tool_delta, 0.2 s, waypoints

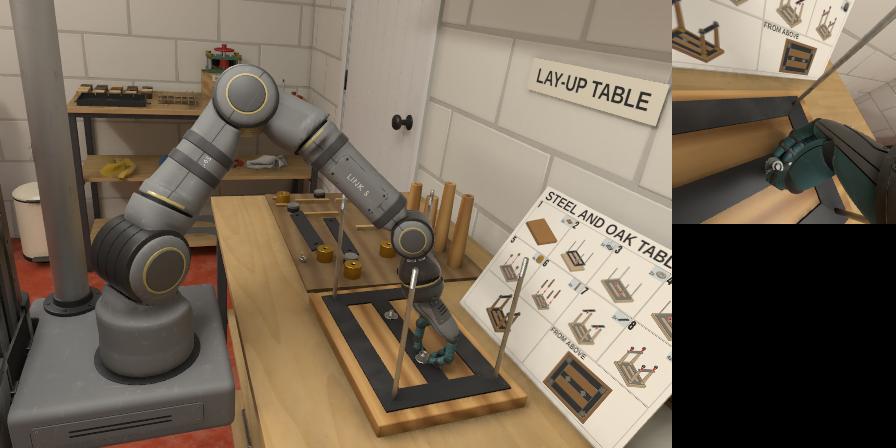R 198 524 699, -18 95 25, 76 29 -58, 17, tips 12 24 104, 20 54 105, 5 55 105. Base. Camera 571, 4 40 92, 100 -9 0

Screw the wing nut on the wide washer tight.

R500502498491522573483t502509498i500497499m499496499 B500500500
